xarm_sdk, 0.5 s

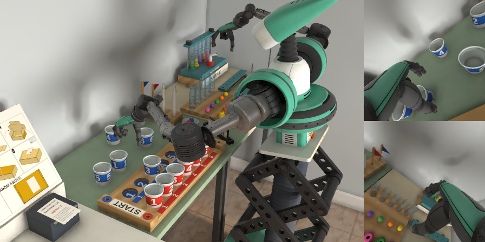R 491 -422 308, 6 -1 -100, 100 0 6, 82, tips 15 -1 124, 24 95 125, 6 95 126, -10 41 66, -22 39 60. L 561 274 111, 0 3 -100, -100 0 0, 82, tips 15 2 125, 24 -95 125, 6 -95 125, -10 -41 66, -21 -39 60. Base. Camera -326 1420 998, 43 -76 -49, -87 -50 2
right.set_servo_cartesian([490.8, -422.3, 308.3, 176.7, 0.3, 90.1])
right.set_gripper_position(723)
right.move_thumb(15.0, -1.4, 124.2)
right.move_index(23.8, 95.5, 125.2)
right.move_middle(6.2, 95.0, 125.7)
right.move_ring(-9.7, 40.6, 65.8)
right.move_little(-21.6, 39.4, 59.5)
left.set_servo_cartesian([560.6, 274.2, 110.8, -180.0, 1.4, -89.9])
left.set_gripper_position(727)
left.move_thumb(14.8, 2.2, 124.7)
left.move_index(23.7, -94.8, 125.4)
left.move_middle(6.1, -95.0, 125.3)
left.move_ring(-9.7, -40.6, 65.7)
left.move_little(-21.0, -39.5, 59.6)
base.move(0.0, 0.0, 0.0)

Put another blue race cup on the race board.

right.set_servo_cartesian([491.2, -422.4, 308.4, 176.7, 0.3, 90.1])
right.set_gripper_position(727)
right.move_thumb(14.9, -1.4, 124.1)
right.move_index(23.8, 95.3, 125.8)
right.move_middle(6.2, 95.2, 125.7)
right.move_ring(-9.7, 40.6, 65.5)
right.move_little(-21.5, 39.4, 59.6)
left.set_servo_cartesian([675.8, 245.0, 111.3, -179.6, 0.4, -90.0])
left.set_gripper_position(725)
left.move_thumb(14.9, 2.3, 123.9)
left.move_index(23.6, -94.9, 125.4)
left.move_middle(6.1, -95.2, 125.3)
left.move_ring(-9.7, -40.5, 65.2)
left.move_little(-20.8, -39.5, 59.8)
